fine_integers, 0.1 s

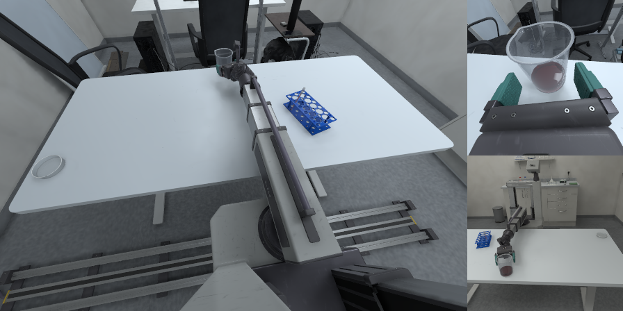R 820 65 809, 92 30 -26, 31 -95 0, 94. Base. Camera 22 159 1252, 51 -8 -85, -16 -99 0
81957,6516,80881,-23256,-3690,-17845,9400,0,0,0

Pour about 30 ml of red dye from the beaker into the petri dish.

84088,7191,80980,-23252,-3677,-17857,9400,1,0,0
